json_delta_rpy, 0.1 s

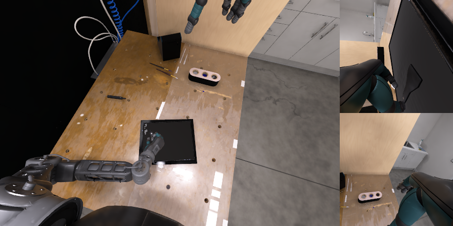R 538 24 559, 5 12 -99, 78 -63 -4, 96, tips 15 -12 123, 21 106 124, 4 106 125, -13 107 122. L 313 146 46, 50 55 -67, -74 67 0, 21, tips 15 -22 124, 15 -72 125, 7 -43 70, -10 -40 65. Camera 213 17 758, 35 11 -93, 30 -95 0

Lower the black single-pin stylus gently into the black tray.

{"left": {"position": {"x": 7.7, "y": 13.1, "z": 11.4}, "rotation": {"roll": -0.1, "pitch": 0.0, "yaw": 2.2}, "grip": 0.22}}
